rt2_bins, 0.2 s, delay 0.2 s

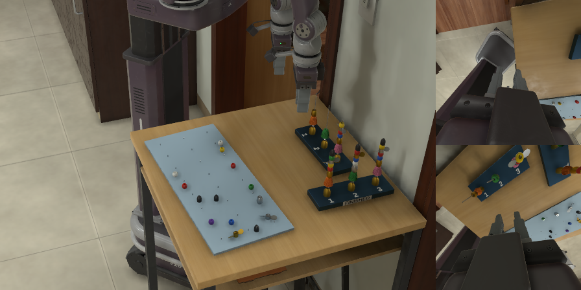R 422 -223 975, 0 0 -100, 45 -89 0, 26. L 257 23 907, -1 0 -100, 48 -88 -1, 26. Camera 889 -1619 1937, -36 71 -60, 89 46 1

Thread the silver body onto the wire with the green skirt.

0 126 95 114 128 128 129 185 128 128 128 128 128 128 183
